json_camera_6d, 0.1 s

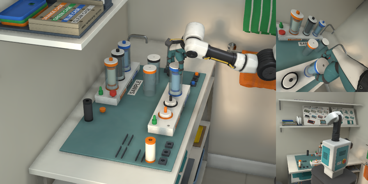R 160 -99 1928, 1 86 51, -42 -46 79, 50, tips 15 14 124, 24 78 125, 6 79 126, -10 40 58, -21 40 53. Base. Camera 1889, -1 -86 -51
{"arm": {"position": [0.160, -0.099, 1.928], "rotation": [-0.908, 0.218, -0.357, -0.418, -0.456, 0.786], "gripper": 0.050, "thumb": [0.015, 0.014, 0.124], "index": [0.024, 0.078, 0.125], "middle": [0.006, 0.079, 0.126], "ring": [-0.010, 0.040, 0.058], "little": [-0.021, 0.040, 0.053]}, "base": [0.000, 0.000, 0.000]}

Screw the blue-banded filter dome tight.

{"arm": {"position": [0.161, -0.099, 1.928], "rotation": [-0.996, -0.037, 0.086, 0.093, -0.513, 0.853], "gripper": 0.035, "thumb": [0.017, 0.041, 0.119], "index": [0.023, 0.063, 0.123], "middle": [0.006, 0.063, 0.121], "ring": [-0.010, 0.041, 0.057], "little": [-0.021, 0.041, 0.052]}, "base": [0.000, 0.000, 0.000]}
